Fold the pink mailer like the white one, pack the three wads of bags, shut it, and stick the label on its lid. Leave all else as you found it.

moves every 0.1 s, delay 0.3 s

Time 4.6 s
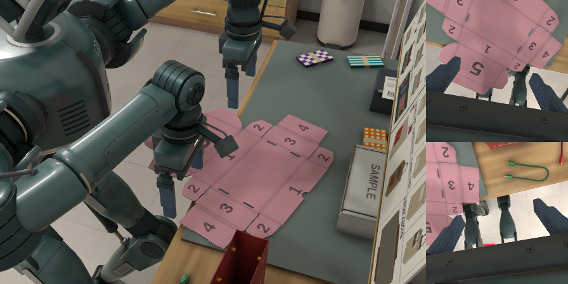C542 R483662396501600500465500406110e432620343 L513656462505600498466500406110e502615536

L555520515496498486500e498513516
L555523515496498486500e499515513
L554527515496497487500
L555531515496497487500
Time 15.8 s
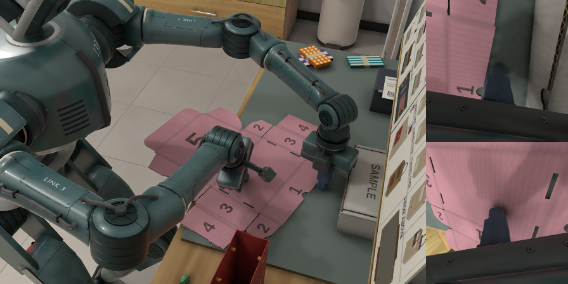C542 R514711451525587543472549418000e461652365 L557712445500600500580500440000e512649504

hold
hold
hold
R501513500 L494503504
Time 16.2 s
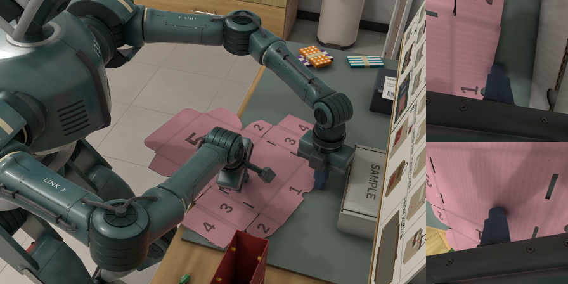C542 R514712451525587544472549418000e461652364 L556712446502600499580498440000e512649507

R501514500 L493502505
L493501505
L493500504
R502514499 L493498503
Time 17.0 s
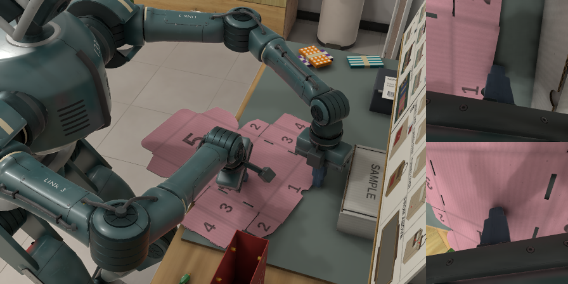C542 R514712451524587544472549418000e461652365 L555711447503600499580497440000e512648510

L489489505
L484489509497500505500e500491518
L478490513493500507500e499495531
L473494517491501508500
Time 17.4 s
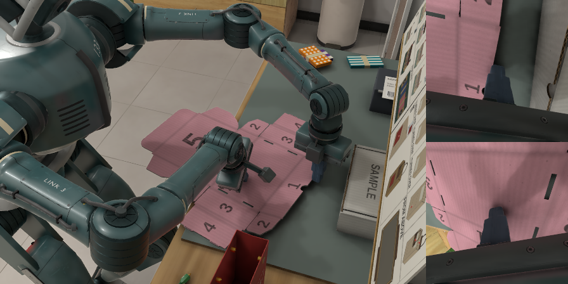C542 R514712451524587544472549418000e461652365 L555707448503600499580497440000e512646511

L471501518491501509500
L471508519492501509500
L477507518491500506500
L479512517491500505500
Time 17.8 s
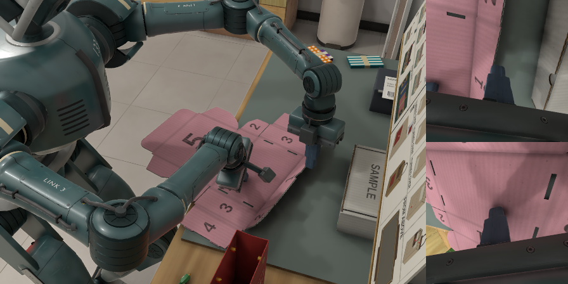C542 R514712451524587544472550418000e461652365 L549699452501599489580493441000e512643523

L482518515492500505500
L487518511495501504500
L492516507
L494517506
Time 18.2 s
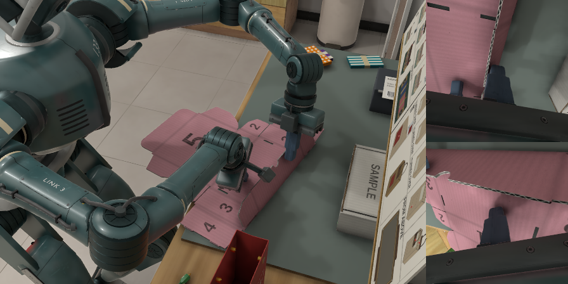C542 R514712451524587544472550418000e461652365 L539702459493597475581491441000e508647538

L494518506502500503500
L494518506
hold
hold
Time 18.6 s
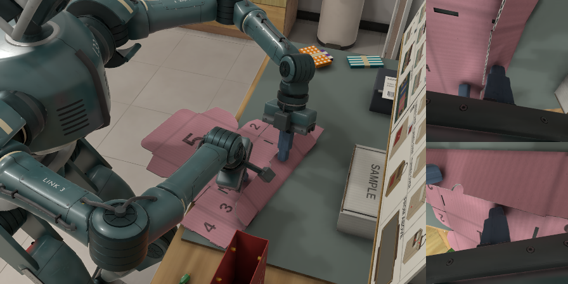C542 R514712451524586544472550418000e461652365 L536704460492595469580488442000e506650544

hold
hold
hold
hold
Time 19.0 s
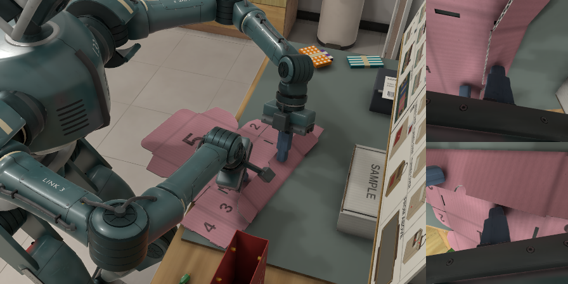C542 R514712451524586544472550418000e461652365 L536705461492595469580488442000e506650544

hold
hold
hold
hold
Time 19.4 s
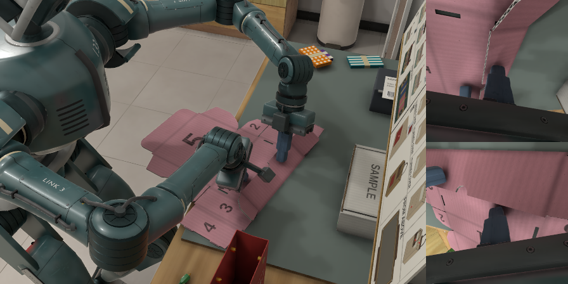C542 R514712451524586544472550418000e461652365 L536705461492595469580488442000e506650544

L497513504
hold
hold
hold
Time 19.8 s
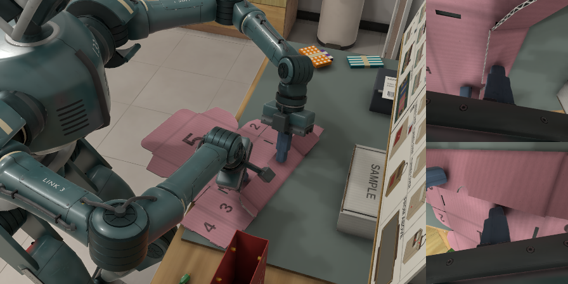C542 R514712451524586544472550418000e461652365 L536706461491595469580488442000e506650544

hold
hold
hold
hold
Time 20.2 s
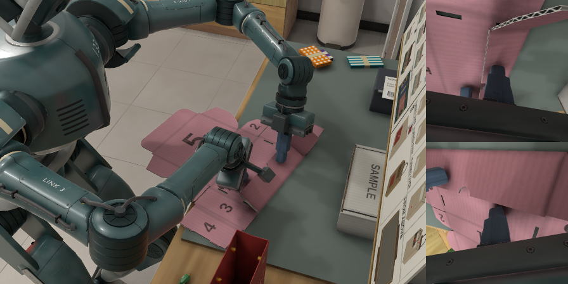C542 R514712451524587544472550418000e461652365 L535706461491595469580489442000e506651544

hold
hold
hold
hold
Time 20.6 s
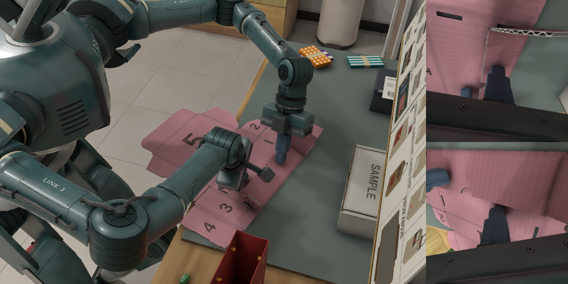C542 R514712451524587544472550418000e461652365 L535707461491595470580489442000e506651544

L499500503
L499490503504500501534e502489497
L500480502514499497500
L505474499523498493500
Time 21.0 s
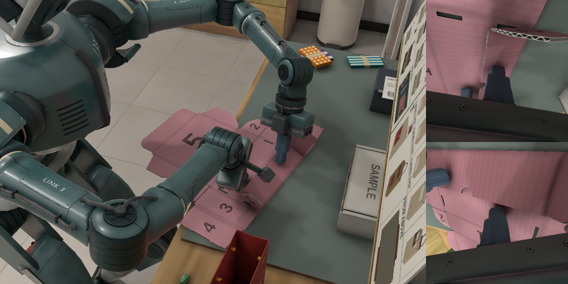C542 R514712451524587544472550418000e461652365 L535707461491595470580489442000e506651544

L516478491521498493500
R502512499 L525488485514498495500
R502500499 L519514489507499498500
R501486496498501501500 L508533496503500499466
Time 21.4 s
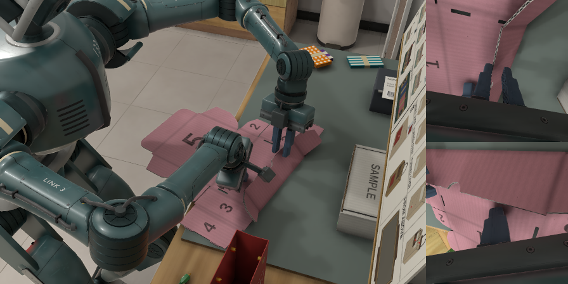C542 R514712451524587544472549418000e461652365 L535699462496599487581496441022e508643538

R497476484497500502500e495481490 L501528501
R490473471496499504500e488479483 L499509500
R487476464495498505500e485480480
R487478463494498506500e485483482 L499502500500501500500
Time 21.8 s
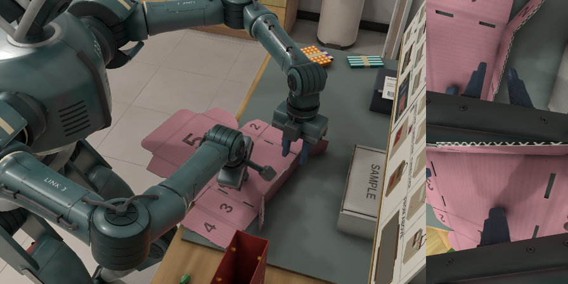C542 R514709450523587542471548417000e461651365 L542703458500600501582501443034e511643526

R487477464494498506500 L496501501500509501500e499497503
R488478465495498506500 L493501502499518500500
R492487478 L489501503499524500500
R497496492 L486501505500527500500
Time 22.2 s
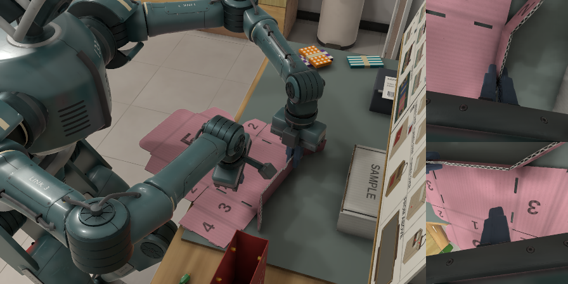C542 R510699437517591537470540414000e456642357 L542705457500600501582500442003e511644526

L483501505500529501500
L481501506500531501500
L478501506500534501500
L476501507500535501500e497498512
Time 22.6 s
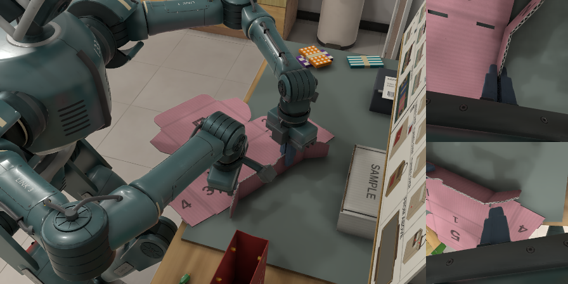C542 R506692427511594533469535412000e451639352 L537705459501600500559500419003e511644529

L474500510500536501500e496498514
L472500512499538501500e495499516
L472501514499539501500e493500520
L472500516500539501500e493499519
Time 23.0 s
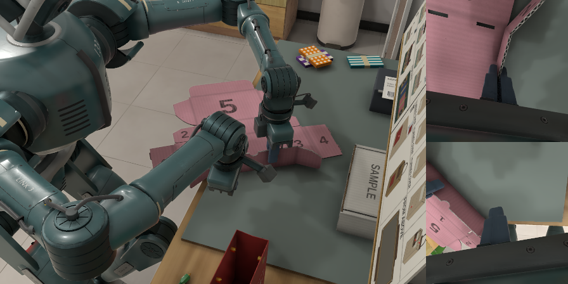C542 R506692427511594533469535411000e451638352 L529705461501600501514501401003e510644534

L472500521501539501500e491500523
L474500524500540501500
L476501528500539501500
R500498498 L478500531500538501500
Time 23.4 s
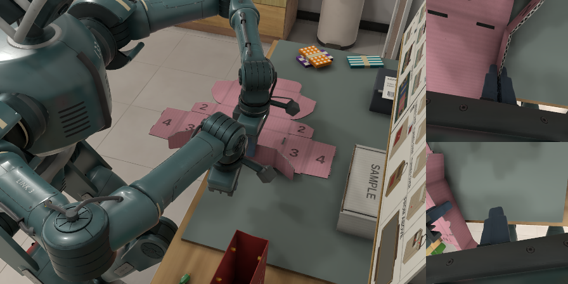C542 R506693427511594533469535411000e451639352 L517705467501600500459500409003e507643542

R500487490499500500500 L480500533500537501500
R501477483 L482500535501536501500
R501481487 L485500537501534501500
L488500537500532501500
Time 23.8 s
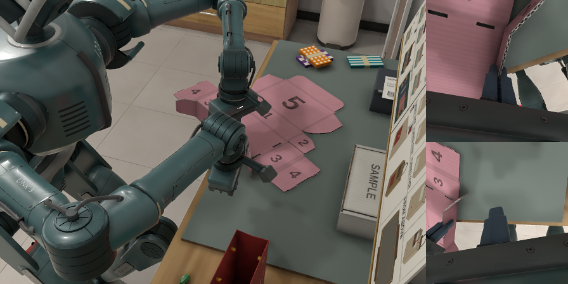C542 R506692427511594533469535411000e451639352 L507705479501600499416501446003e501644554

L491500536500529500500e467499531
L493500534500527500500
L496500530500524500500
L497501528500521500500
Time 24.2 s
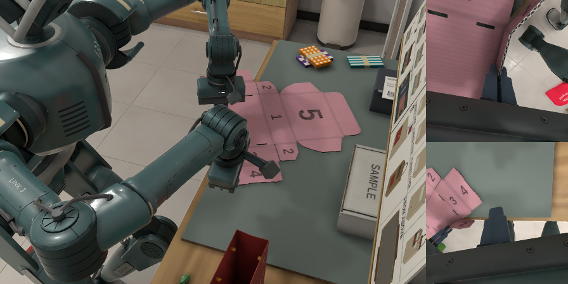C542 R506686422511594532469534411000e449636350 L500705494500600499400500494003e489646569

L499500516500512500500
L500500505
hold
hold
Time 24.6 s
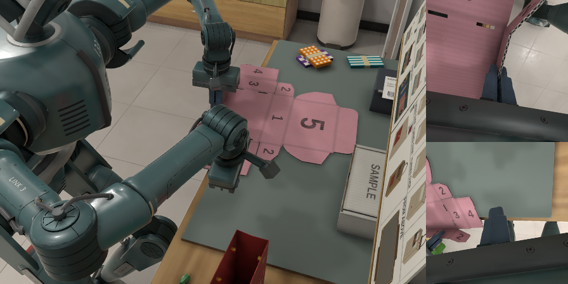C542 R506686422511594532469534411000e449636350 L498705508500600499404501529003e475646580

L507500500
L515500500
L520500498
L521500496
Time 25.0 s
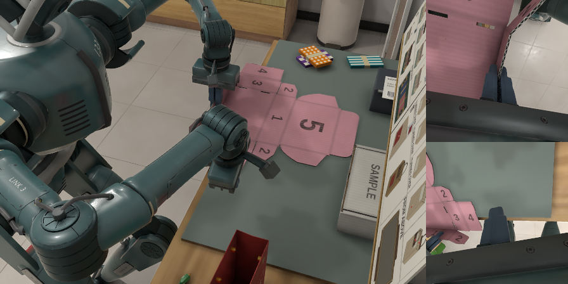C542 R506686422511594532469534411000e449636350 L498705509500600500406500533003e473647581

L516500495
L511501496500500500527
L506501498
hold
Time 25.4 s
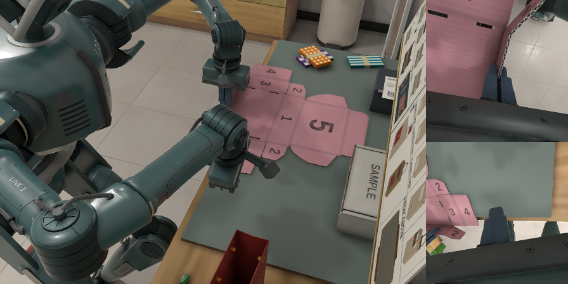C542 R506686422511594532469534411000e449636350 L505705509500600500405500533003e477646578

hold
hold
hold
L500496500
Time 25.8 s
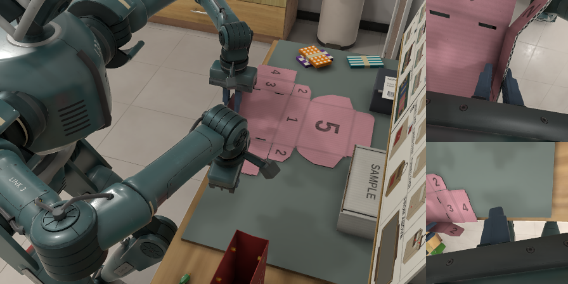C542 R506686422511594532469534411000e449636350 L508705507500600500405500533021e479646577

L500478500
L500462500
L500470500
L500489500
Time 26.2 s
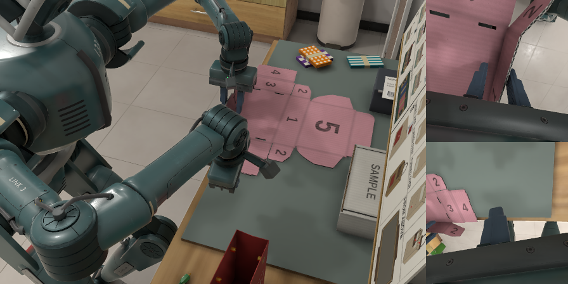C542 R506686422511594532469534411000e449636350 L508705507500600500405500533030e479646577

hold
hold
L505487490
L510474479
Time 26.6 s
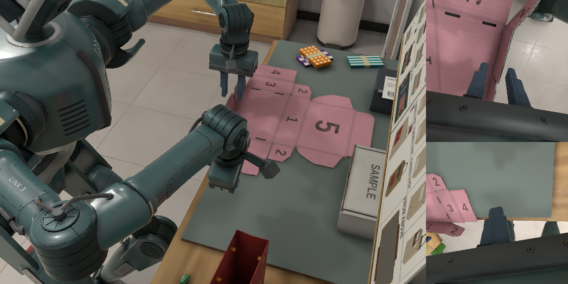C542 R506686422511594532469534411000e449636350 L508694507500600500405500533030e479644577

L514475469e529484474
L516484465
L518489462
L517491463
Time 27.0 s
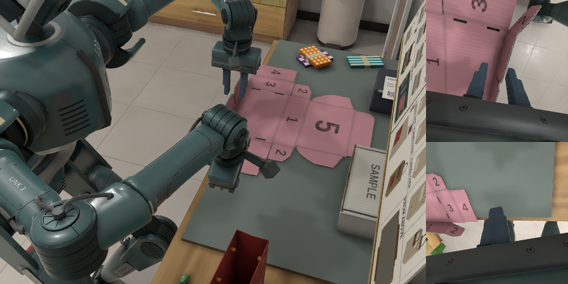C542 R506686422511594532469534411000e449636350 L510688503500600500405500533030e484642573

L510495477500500499500
L504498492
hold
hold
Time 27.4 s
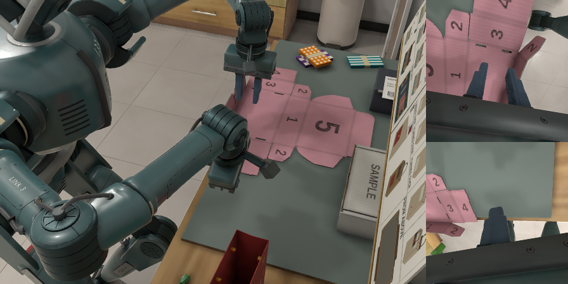C542 R506686422511594532469534411000e449636350 L517682488500600500405500533030e496637560

hold
B499502500
B498505500
B496510500
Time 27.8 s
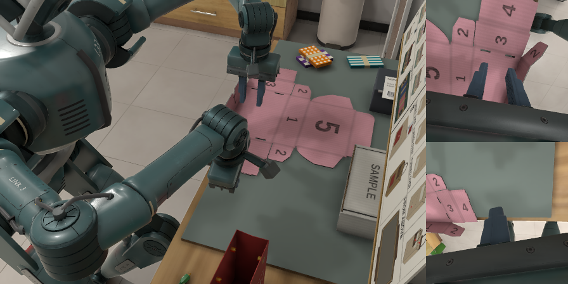C542 R506686422511594532469534411000e449636350 L518682486501600500405501533030e497636558

B495514500
B494517500
R500500500 B493520501
B491523501
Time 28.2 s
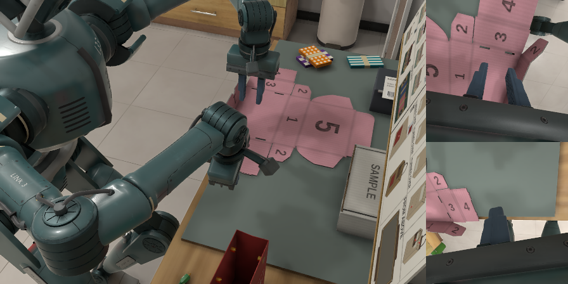C542 R506686425511594532469534411000e449636352 L518682489501600500406501533030e497636560

B490526501
B489530500
B488532500
B487534501
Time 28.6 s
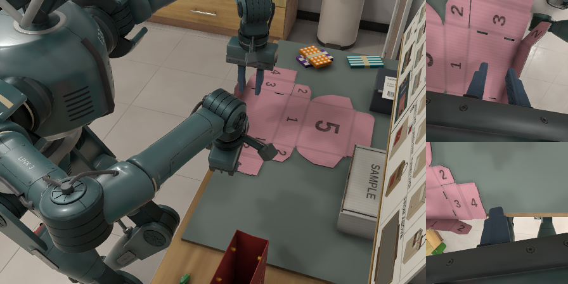C542 R506686435511594532469534411000e449636361 L518682499501600500405501533030e497636569

B487536501
B486538501
B486539501
B485539501
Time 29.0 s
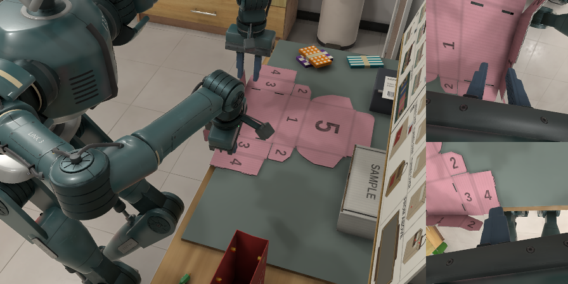C542 R506686450511594532470534411000e449636375 L517682513501600500405501532030e497636583

B486539501
B485539501
B485540501
B486539501
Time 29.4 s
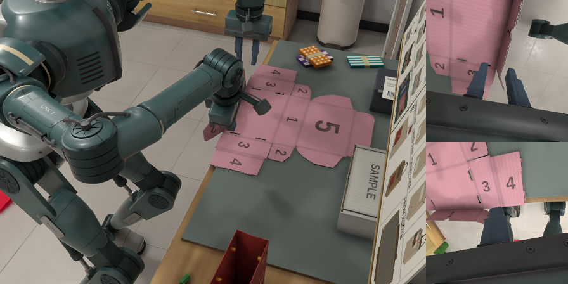C542 R506686468511594532470534411000e449636393 L517682532501600500405501532030e496636601

B487537501
B487535500
B487533500
B488531501
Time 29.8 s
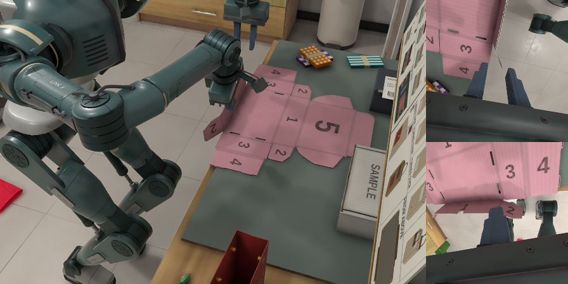C542 R506686486511594532470534411000e449636411 L517682550501600500405501532030e496636619

B490529501
B491526501
B492523500
B492519500
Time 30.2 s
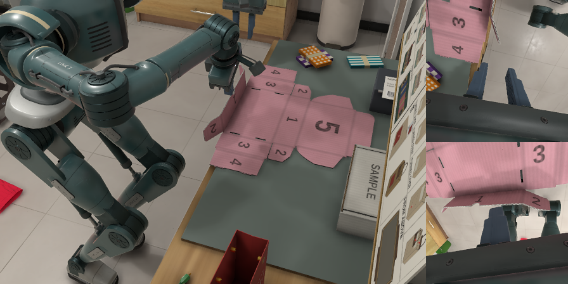C542 R506686501511594532470534411000e449636426 L517682565501600500405501532030e495636635

B494516500
B495513501
B497509501
B498504500
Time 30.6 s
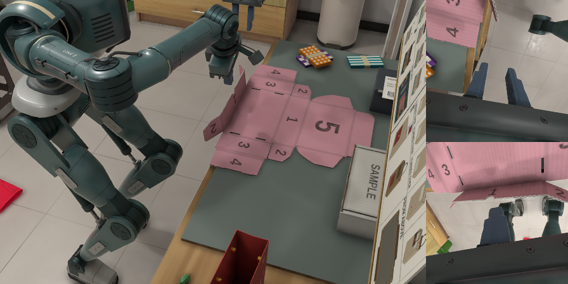C542 R506686511511594532470534411000e449636437 L517682575501600500405501532030e495636646

hold
hold
hold
hold
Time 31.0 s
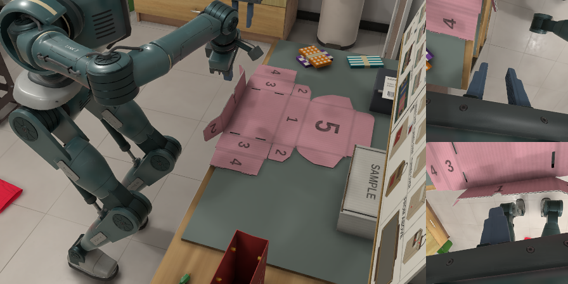C542 R506686515511594532470534411000e449636442 L516682578501600500405501531030e495636650

R518505488 L487509482496501502526
R537510476 L473519465491501503500
R545513470500501500500 L468525458490501504500
R544514472 L470528461490501504500
R541521477 L478538472493501503500e508514490
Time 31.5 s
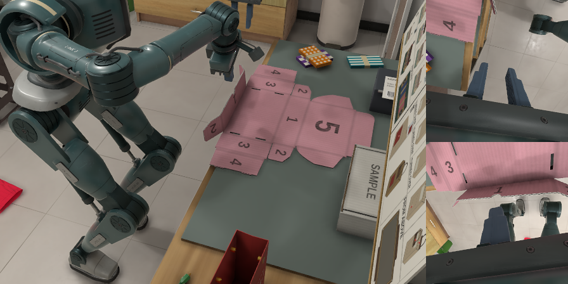C542 R508686513511594532470534411000e449637442 L515683576500600497405501532031e496637649

R536531485 L488546485496501502500
R524542497e515518517 L495533495
R512546508
R504533509 L500500500
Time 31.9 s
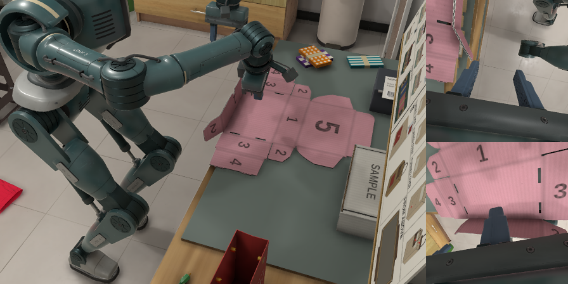C542 R526693501511594532469534411000e455642447 L503696560495599485406500533056e500642643

R501518504
R500509500
R500507500 L503500499
R500510500 L515500494
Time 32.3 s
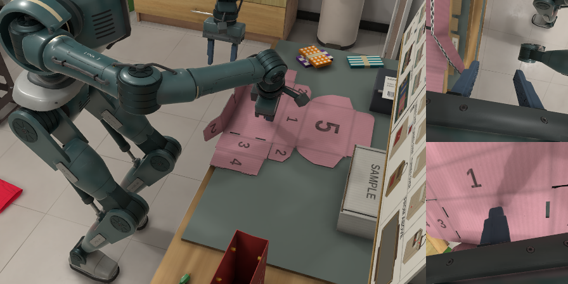C542 R533710502511594532470534411000e459650453 L502704559494598484406500534056e500645643

R500514500 L529501489
R500514500 L537501486
L537501484
L527501478
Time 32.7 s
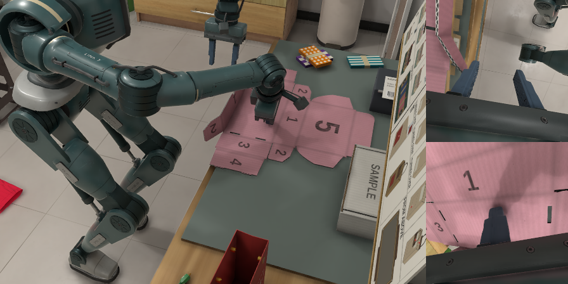C542 R533712502512594532470534411000e459651453 L504704558494598483406500534056e501645641

L516501472500499499460
L503501466500499499460
L495501465499500499460e509498468
L494501477500501500460
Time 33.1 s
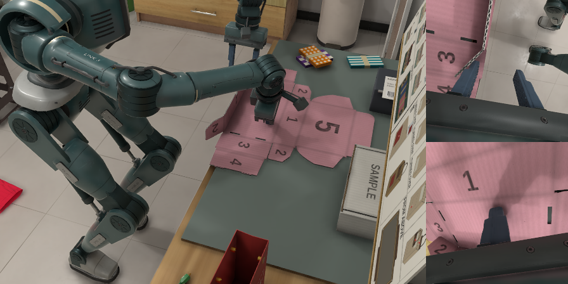C542 R533712502512594532470534411000e459652453 L517704551493598484406499534055e505646633

L498500491500500500463
L500501499
hold
hold
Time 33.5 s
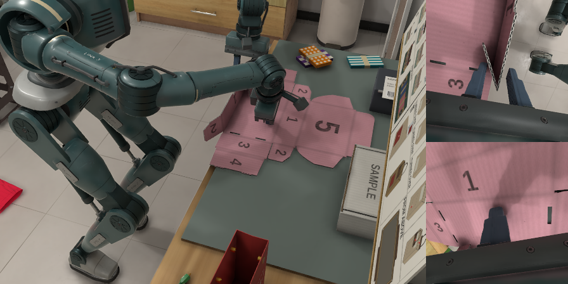C542 R533712502512594532470535411000e459651453 L517704538494599484406500534028e509646621

hold
hold
L501501500500500501500
hold
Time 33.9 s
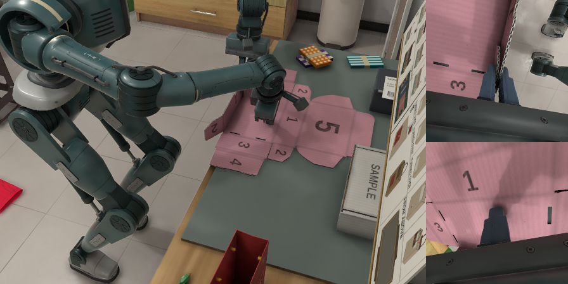C542 R533712502512594532470534411000e459651453 L518704538496598483405502532007e509646621

hold
hold
L501501500500500500500
hold
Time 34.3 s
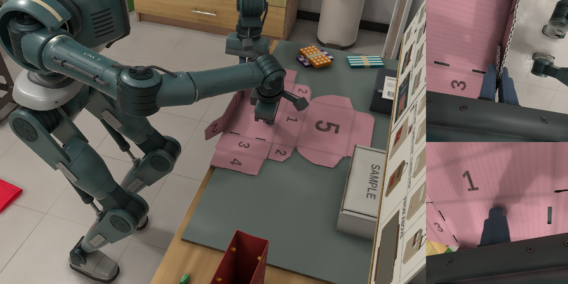C542 R533712502512594532470534411000e459651453 L518704538497598483405502531006e509646621

hold
hold
R500514500 L501501500500500501539
L501499500500501501500
L500489504501503503500
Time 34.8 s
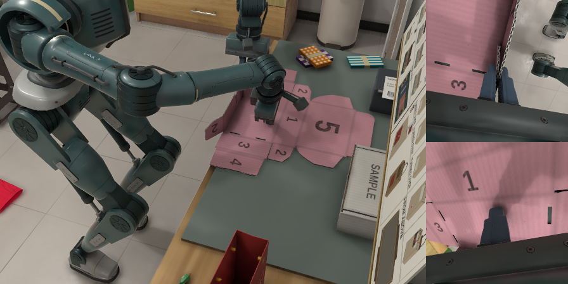C542 R533712502512594532470534411000e459651453 L518704538497598483405503531006e509646621

L501478507
L504473508
L509476508500500500466
L526488510503500499500
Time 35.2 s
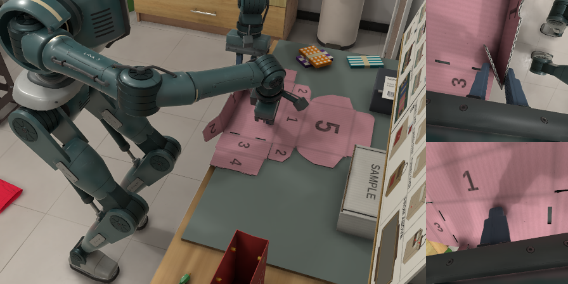C542 R533712502512594532470534411000e459651453 L518701539495598484406500533029e509645621

L544502513507500498500
L554509515509500497500e503496485
L554511514509500497500
L553515512508500497500
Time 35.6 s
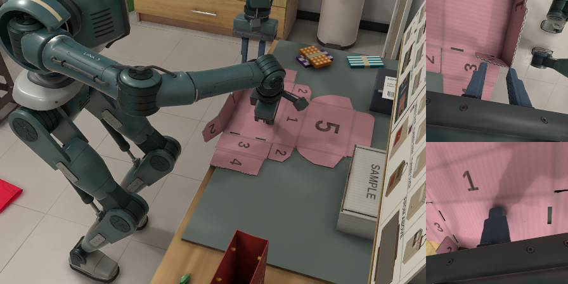C542 R533712502512594532470534411000e459651453 L525693543496599486406500534028e508641624

L551523508506500498500
L547531504
L540536501501500499500
L525527499
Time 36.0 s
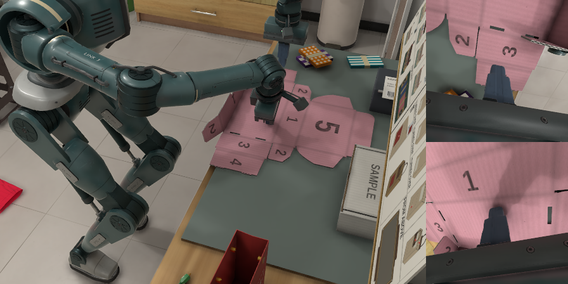C542 R533712502512594532470535411000e459651453 L546698549499600498406500534000e509641616

L511514499
L503507499
L501508499
L501509499
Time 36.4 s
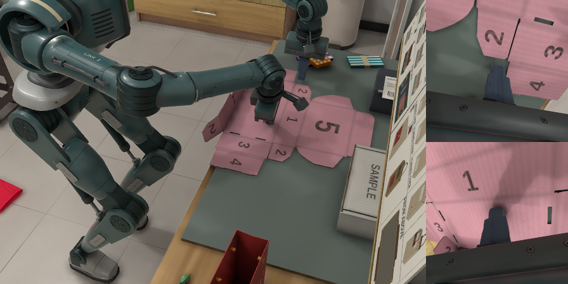C542 R533712502512594532470535411000e459651453 L559709549499600499406499533000e511648606

L501509499
L500506496
L499503493
L498502491e501498493
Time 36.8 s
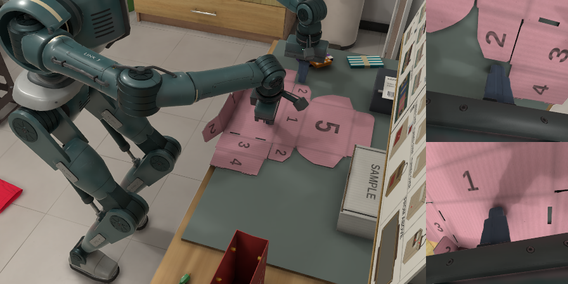C542 R533712502512594532470535411000e459651453 L560711549500600499406500533000e510649605

L498502491500500500500e501496493
hold
hold
hold
